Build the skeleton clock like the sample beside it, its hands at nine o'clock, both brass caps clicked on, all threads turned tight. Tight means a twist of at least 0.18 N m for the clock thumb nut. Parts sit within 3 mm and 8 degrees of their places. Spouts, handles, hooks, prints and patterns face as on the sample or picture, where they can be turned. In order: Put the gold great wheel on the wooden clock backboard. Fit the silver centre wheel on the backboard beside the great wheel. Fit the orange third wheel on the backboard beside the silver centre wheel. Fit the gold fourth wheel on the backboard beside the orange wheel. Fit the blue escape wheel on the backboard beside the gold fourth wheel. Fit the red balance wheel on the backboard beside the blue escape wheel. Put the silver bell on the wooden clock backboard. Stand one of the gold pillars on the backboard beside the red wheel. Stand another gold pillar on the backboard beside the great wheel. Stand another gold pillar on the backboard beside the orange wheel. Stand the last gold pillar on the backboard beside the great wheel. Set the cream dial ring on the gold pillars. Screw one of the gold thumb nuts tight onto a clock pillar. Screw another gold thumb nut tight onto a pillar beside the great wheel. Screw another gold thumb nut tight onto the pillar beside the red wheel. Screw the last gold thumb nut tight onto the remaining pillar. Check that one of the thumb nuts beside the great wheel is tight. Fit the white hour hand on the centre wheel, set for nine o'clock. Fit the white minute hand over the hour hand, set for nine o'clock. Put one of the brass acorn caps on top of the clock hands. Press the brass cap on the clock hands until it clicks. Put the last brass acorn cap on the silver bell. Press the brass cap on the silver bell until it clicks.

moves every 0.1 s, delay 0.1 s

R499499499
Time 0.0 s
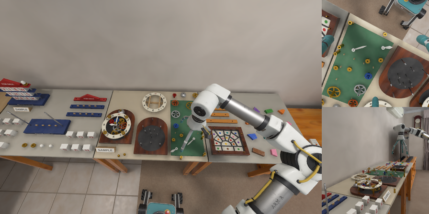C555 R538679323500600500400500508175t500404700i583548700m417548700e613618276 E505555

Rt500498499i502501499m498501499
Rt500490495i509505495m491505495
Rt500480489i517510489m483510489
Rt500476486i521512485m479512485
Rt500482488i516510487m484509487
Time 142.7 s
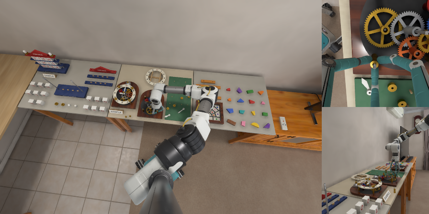C567 R490794361501600501556499583013t500485699i510506700m489505700e574695349 E461567

R499475499t500498500i501501499m498501499
R499473498t500497500i502501500
R500480498t500495500i507504500m495504500
Rt500497500
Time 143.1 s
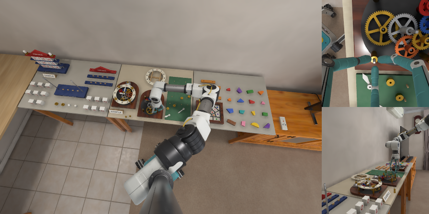C567 R490786361500600502556499583017t500483699i511507700m487507699e575692350 E461567

Ri505503500
Rt500499500m498501500
hold
B501500500
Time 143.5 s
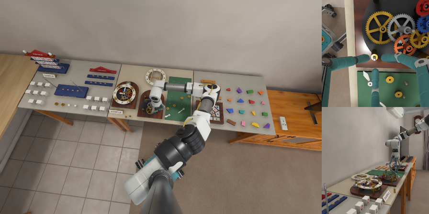C567 R490785361501600501556499583028t500480699i517510700m483510699e575691350 E461567

B508495500
B520486500
B532477500
R502501504 B539472500
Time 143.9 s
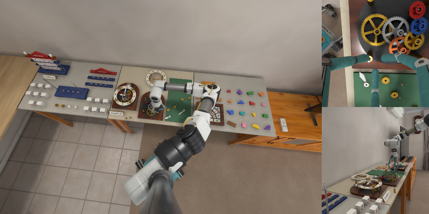C567 R491784364501600502556498583028t500479699i517510700m482510699e577692351 E461567

B540472500
B535476500
B524484500
B511494500
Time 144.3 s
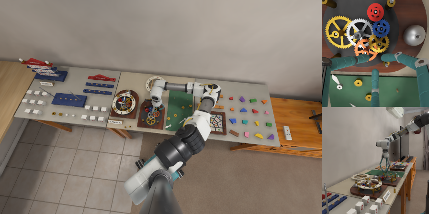C568 R490785360500600501556499583028t500479699i517510700m482510699e575691347 E461567

hold
hold
hold
hold
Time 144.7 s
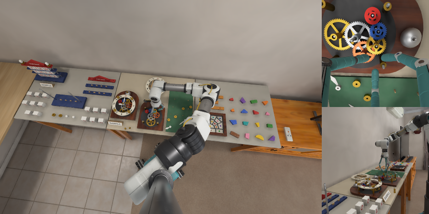C567 R489784361501600502556498583028t500479699i517510700m482510699e574692350 E461567

hold
hold
hold
hold
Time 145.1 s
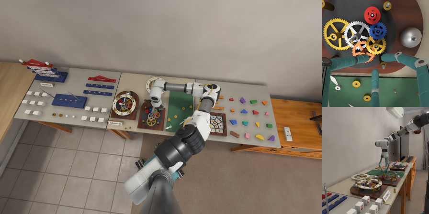C567 R490784361501600501556499583028t500479699i517510700m482510699e575691350 E461567

hold
hold
R499496504t500497500i503502499m497502500
R499493510t500491500i508505499m492505500
R499492516t500486500i513507500m488507500
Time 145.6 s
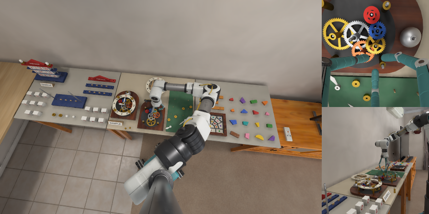C567 R490784362501600501556499583029t500479699i518510700m482510699e575691350 E461567

R498493518t500484500i515508500m486508500
R498496523t500483500i515509500m485509500
R497499528499500500500t500483500i515509500m484509500
R497502532t500483500i516509500m484509500
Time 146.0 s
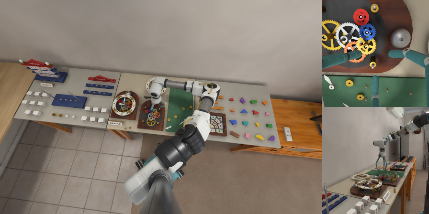C567 R489782370500600501556499583072t500457699i536521699m464521699e573691351 E461567

R497503534499500501500t500483500i516509500m484509500
R497504534t500483500i516509500m485509500
R497505533t500483500i515509500m485509500
R497506533t500483500i515509500m485509500
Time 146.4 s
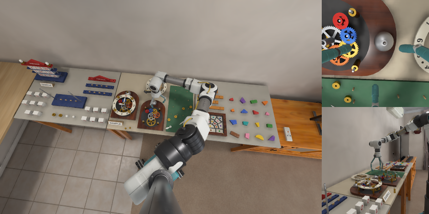C567 R488784382500600499556501583118t500435699i557533699m444532700e569692353 E461567

R497506533t500483500i515509500m485509500
R497506534500500501500t500483500i515509500m485509500
R497506533t500483500i515509500m485509500
R497506533t500483497i515508497m485508497
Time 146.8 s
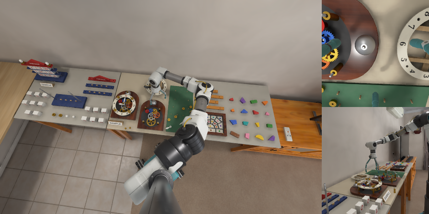C567 R487786393499600499556501583158t500415699i574543700m426543700e565694354 E461567

R497506533500500500500t500483493i514508493m486508493
R497507533t500483489i514508489m485508489
R497507533500500500500t500483488i516509487m484509487
R497507533t500484491i515509489m485509489
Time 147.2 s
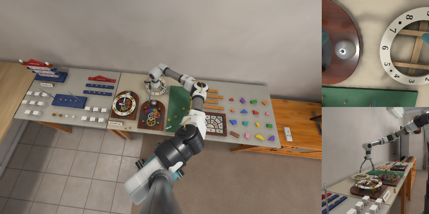C567 R486789406499600498556503583175t500392692i592553693m408553694e557696356 E461567

R498507532500500501500t500490495
R497508531
R497508531
R497509526
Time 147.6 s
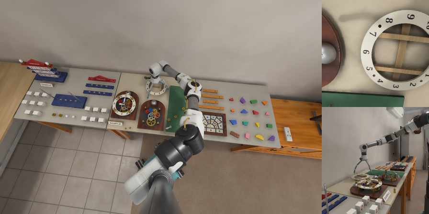C567 R485793419498600496556504583175t500377683i606562683m393562683e544697358 E461567

R498509522
R499509517
R499508514500500500500
R499505508
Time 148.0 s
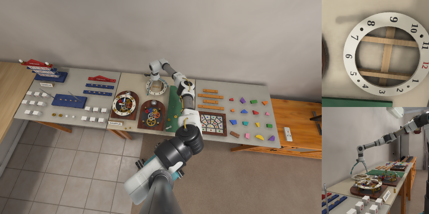C567 R484797428498600496556504583175t500377683i607562683m393562683e534697360 E461567

R499501503
hold
hold
hold
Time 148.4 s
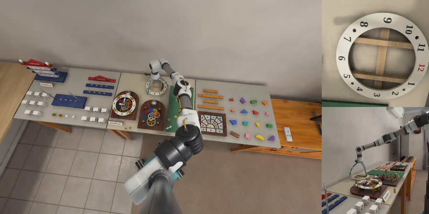C567 R484798430498600496556504583175t500377683i607562683m393562683e532697360 E461567

hold
hold
R501497498
hold
hold
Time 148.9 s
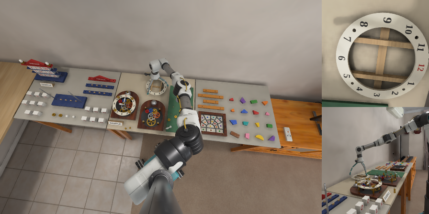C567 R485798430498600496556504583175t500377683i607562683m393562683e532697360 E461567

hold
R500506497
R500513496
R500518496
R500518497501501500500
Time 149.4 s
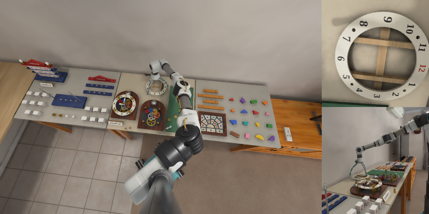C567 R484800430498600496556504583175t500377683i607562683m393562683e531698359 E461567

R500515497
R500510497
R500504497
hold
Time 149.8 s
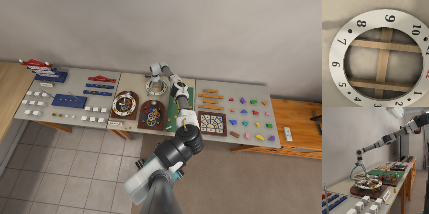C567 R485807429498600497556504582175t500377683i607562683m393562683e527700358 E461567

R500499498
R500498498
hold
hold
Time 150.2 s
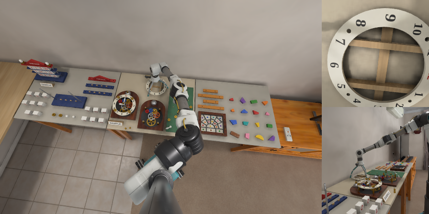C567 R484808429498600497556504582175t500377683i607562683m393562683e526700358 E461567

hold
Rt500506502i495497503m504497502
hold
Rt500506502
Rt500505504i497498502m504498503
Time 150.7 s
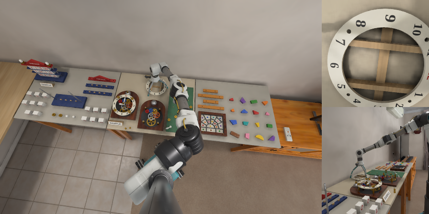C567 R484807429498600497556504582175t500382685i602559685m397559684e526700358 E461567

Rt500505504i494496505m504498503
Rt500504504m504498503
Rt500506504i499499500m501499500
Rt500506504
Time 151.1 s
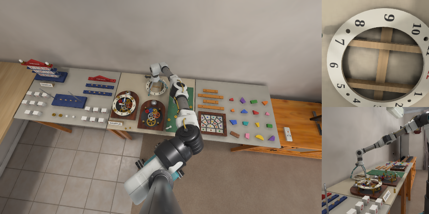C567 R484807429498600497557504582175t500388689i601558687m398558686e526700358 E461567

Rt500506504
Rt500505503
Rt500505503i500501500m501500500
Rt500505503
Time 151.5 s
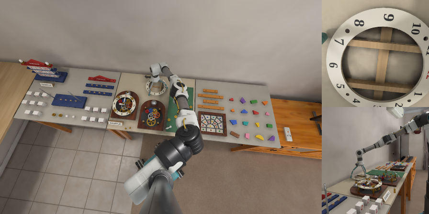C567 R484807429498600497556504582175t500395694i601557686m398558685e526700358 E461567

Rt500504503
Rt500504502
Rt500505502
Rt500506501
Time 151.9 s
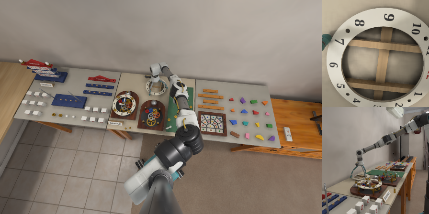C567 R484807429498600497556504582175t500402698i602558686m398558685e526700358 E461567

Rt500504501m500501500
Rt500501500i494497503m505498502
Rt500505502i487492507m512493506
Rt500511503i480488509m518490508
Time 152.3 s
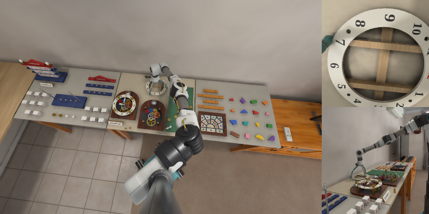C567 R484807429498600497556504582175t500404699i601558686m399557685e526700358 E461567

Rt500513504
Ri482491508
hold
Rm517492508
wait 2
R500495497
R500492498
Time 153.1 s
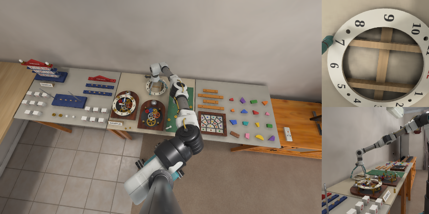C567 R484807429498600497556504582175t500406699i600557687m400557686e526700358 E461567

R501486498
R500482498
R501484498m518493507
R500490497
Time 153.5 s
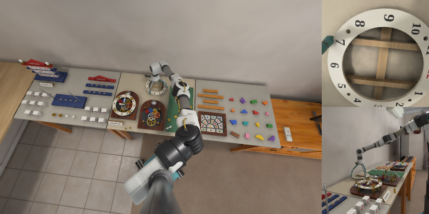C567 R485803429498600497557504582175t500406699i600557687m400557686e530699359 E461567

hold
hold
hold
R500487494
R499477487500499500500
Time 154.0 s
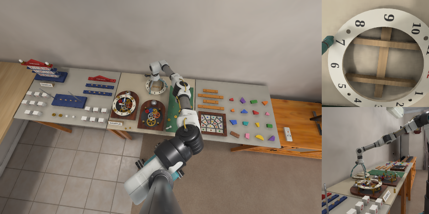C567 R484802429498600497556504582175t500406700i600557687m400558686e531699359 E461567

R497469472
R496468456
R495472444500499500500
R494476438500498500500
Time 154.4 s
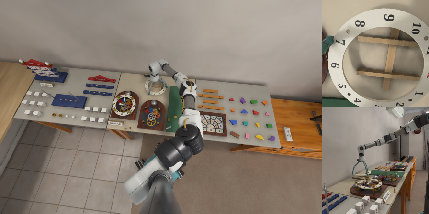C567 R483793419498600497556503583175t500407700i600557687m401558686e548696358 E461567

R493481436
R493483435499498500500e529500491
R493484436
R492485436499498500500
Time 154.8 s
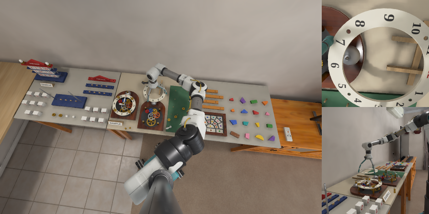C567 R481786396498600498554503584175t500407700i600557687m401558686e560695355 E461567

R493485436499498500500
R493486435499498500500t501510503i481492508
R493487436
R493490435499498500500
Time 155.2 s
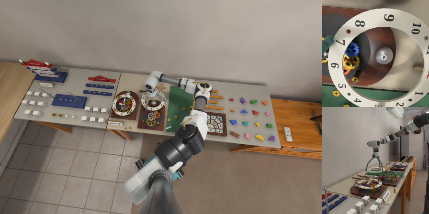C567 R478781374498600498552503585175t500407700i600557687m400558686e565695353 E461567

R493498436
R493506441
R495515456499499500500
R497519472
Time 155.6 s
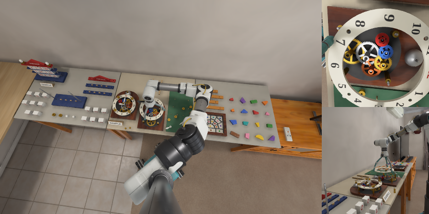C567 R476782352498600497551503586175t500407700i600558687m400558686e565698352 E461567

R499516486t501510503
R499510493t501510503
R500503497t501510503m518493508
Rt501510503
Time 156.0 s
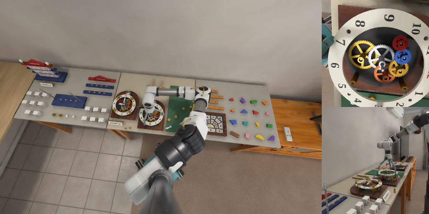C567 R476787347498600497550504586175t500407700i600558687m400558686e565700351 E461567

Rt501510503
Rt501510503m518492508
Rt501510503
Rt502510503
Rt502510503
R500499499t502510503
Rt502509503
Rt502509503
Rt502509503i481492508
R499498499t502510503
Rt502510503
Rt502509502
R500500499t502509502
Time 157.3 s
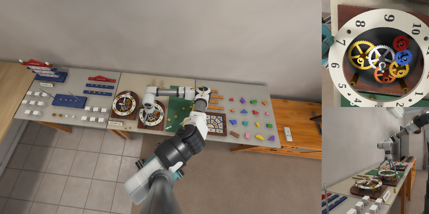C567 R476788347498600496550504586175t500407700i600558687m400558686e565701351 E461567

R500503499500502500500t502509502
R500505498t502509503
R499506498500502500500t502509503m519492508
R499506498t502509503
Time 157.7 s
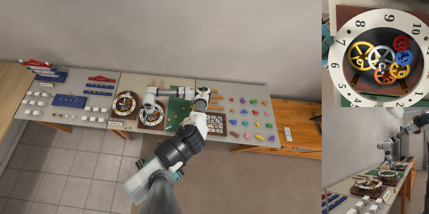C567 R475790347497600496552505585175t500407700i600558687m400558686e565701350 E461567

R500507499t502509502
R500505499t502509502
Rt502509502
Rt502509503
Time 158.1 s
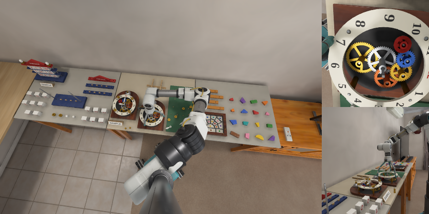C567 R475792347498600496552505585175t500407700i600558687m400558686e564702350 E461567

Rt502509503
Rt502509503
Rt502509503
Rt502509503
Rt502509502m519493508
R500499498t502509502
Rt502509502
R500500498t502508503
R500501499t502508503
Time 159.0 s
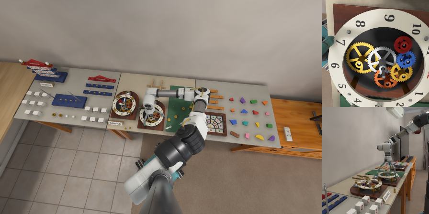C567 R475793347497600496552505585175t500407700i600558687m400559686e564702350 E461567

R500502499t502508503
R500503499t502509502
R500502499t502509502
R500502499t502508502
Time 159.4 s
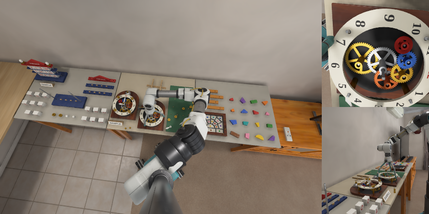C567 R476794347497600496552505585175t500407700i600558687m400559686e564703350 E461567

Rt502508502
Rt502508502i480492508
Rt502508502m519492508
Rt502508503
Rt502508503
Rt502508503
Rt501504501i490496504m509496504
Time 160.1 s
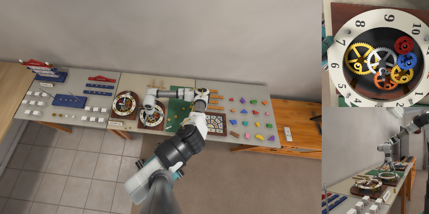C567 R476795348498600496552504585175t500407700i600558687m400558686e564703350 E461567

R499498498t500500499i501500500m500501500
R500494498t500499499i501501499m499501499
R500489498t500498500i501501499m499501499
R500483499t500498500i501501498m498501499
R499480499t500497500i502502498m497502499
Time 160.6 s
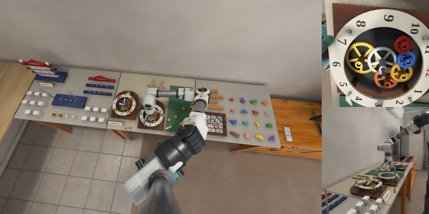C567 R476792347497600496552505585175t500404699i601559685m398560685e565702350 E461567

R499482499t500487492i506503497m495502498
R500489498t500475485m496502498
Rt500477486
Rt500487492m498501499
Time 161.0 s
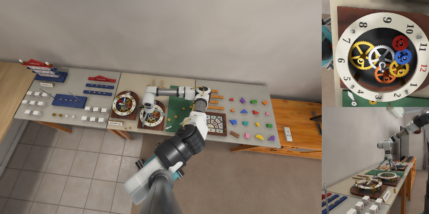C567 R475787347497600496552504585175t500385688i606562683m394562683e565700351 E461567

hold
hold
R501493499500499500500t500506503i495497503m506496503
R502487499t500512507i490494508m511493508
R502483499500498500500t500512508i489494508m511493508
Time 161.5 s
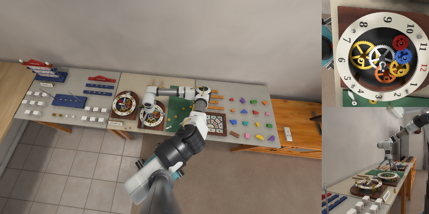C567 R476787347498600496552505585175t500379684i606562683m394562683e565700351 E461567

R504483498t500510507i492495506m510494508
R509484497501498500500t500511507i491495506m511494508
R517485497501497499500t500513507i489494508m510494507
R522486496501497499500t500512505i490494507m509494506
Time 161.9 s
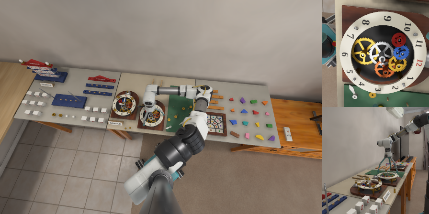C567 R478781347497600497550504587175t500397696i592554693m409552694e569696351 E461567

R524488496500497499500t500511503i491494505m509495504
R526494496500497500500t500510501i490494502m508496502
R527501496501497500500t500513500i492495501m509495501
R529505496501496499500t500511499i490494500m511494500
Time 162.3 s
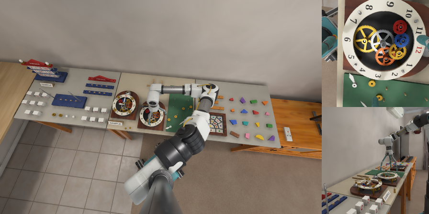C567 R487777347498600497546503589168t500412700i579546699m421546699e577690350 E461567

R529507495501496499500t500511500i489494500m510494500
R528508496500496499500t500512500i489494500m510494500
R528510496500496500500t500513500i489494500m510494500
R528510496501496500500t500512500i489494500m511494500
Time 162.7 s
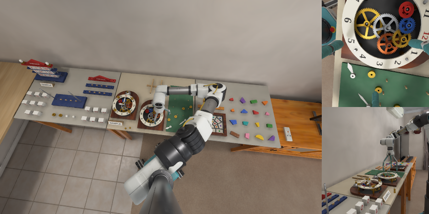C567 R497781346499600498542502591137t500428700i566538699m434538699e585684347 E461567

R528510496501497499500t500512500i489494500m510494500
R526512496501497499500t500513500i489494500m511494500
R524514497501497499500t500512500i489494500m511494500
R523516497501497500500t500512500i489494500m511494500
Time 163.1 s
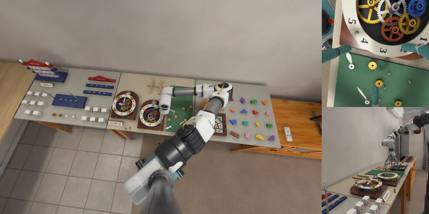C567 R507785345500600499538501593105t500445699i552530699m447531699e590679344 E461567

R522516497501497500500t500512500i489494500m510494500
R517515497t500512500i490494500m510494500
R512514497500498500500t500512500i490494500m510494500
R507514498500498500500t500512500i490494500m510494500
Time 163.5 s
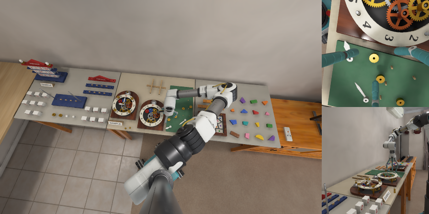C567 R514791344500600500535500594075t500460699i539523699m460523699e593677342 E461567

R505513498t500512500i490494500m510494500
R503509498t500505500i490494500m510494500
Rt500505500i491494500m510494500
Rt500504499i496497499m504497499
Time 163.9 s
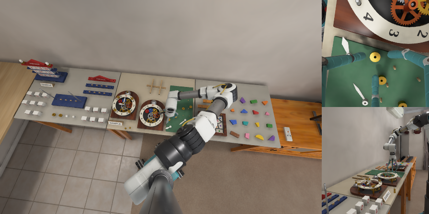C567 R516795344500600500533500594048t500472699i527516699m473516699e593678342 E461567

Rt500502500i499499500m501499500
Rt500501500i498499500m502499500
R499501498t500505499i492495498m509495498
R499510498t500500501i500501500m501500500
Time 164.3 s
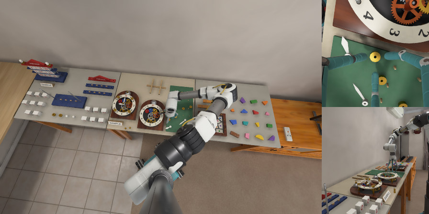C567 R516796344500600500533500594040t500475699i523513699m477513699e593678342 E461567

R499520498501499499500t500499501i501501501m500500501
R499523498t500497501
R499519498
R500511499500500500500
